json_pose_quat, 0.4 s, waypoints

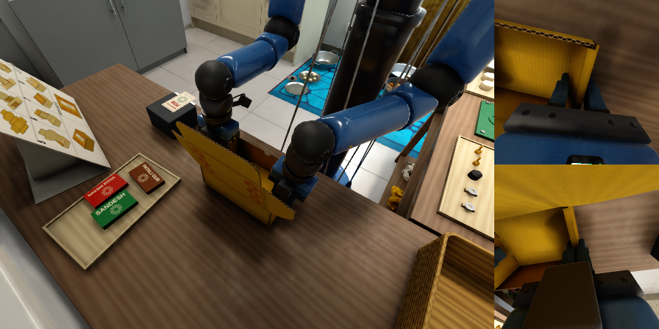R 430 -180 821, 0 0 -100, 0 -100 0, 9. L 429 23 789, 0 -12 -99, 0 99 -12, 31. Base. Camera 736 127 1308, -51 -36 -78, -60 80 2
{"right": {"position": [0.430, -0.180, 0.821], "rotation": [0.001, -1.000, -0.002, -0.002], "gripper": 0.009}, "left": {"position": [0.429, 0.023, 0.789], "rotation": [0.001, -0.002, 0.998, -0.060], "gripper": 0.031}, "base": [0.000, 0.000, 0.000]}

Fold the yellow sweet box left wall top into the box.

{"right": {"position": [0.429, -0.180, 0.813], "rotation": [0.003, -1.000, -0.001, -0.001], "gripper": 0.000}, "left": {"position": [0.430, 0.029, 0.787], "rotation": [0.001, -0.002, 0.999, 0.040], "gripper": 0.000}}
